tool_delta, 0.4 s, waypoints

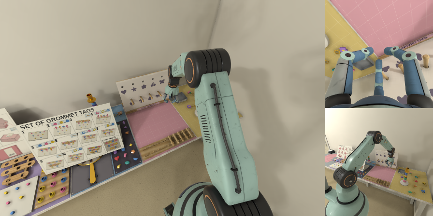R 55 610 648, -6 99 14, -82 -13 55, 29, tips 0 -23 147, 19 11 146, -19 11 146. Base. Head -25 47. Camera 1562, 0 73 68, 100 0 0

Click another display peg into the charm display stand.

R620424531512512469501i500499500m499499500
